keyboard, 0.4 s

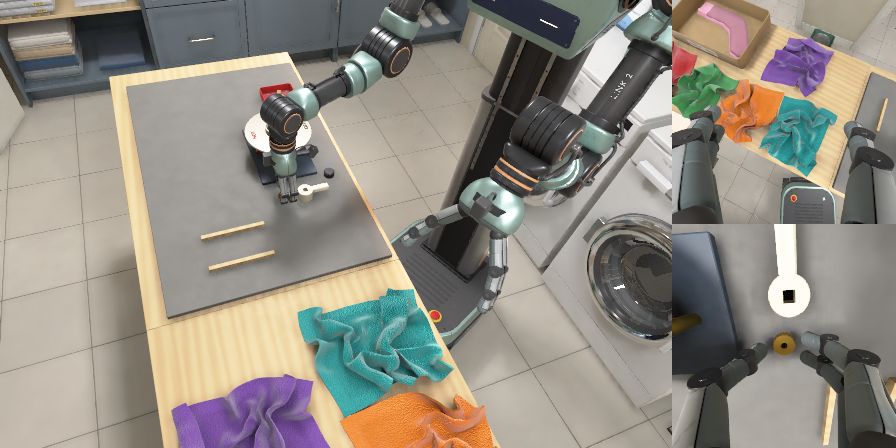R -66 888 812, 0 100 0, 35 0 -94, 35, tips 0 -26 145, 12 26 147, -12 25 147. L 208 584 393, -42 82 -40, -69 0 72, 126, tips 0 75 145, 12 -74 147, -12 -74 147. Base. Camera 933, 6 78 62, 100 -7 0

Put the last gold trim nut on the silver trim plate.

R> a1 f12 x15 thumb 0 6 0 index 0 -5 0 middle 0 -6 0
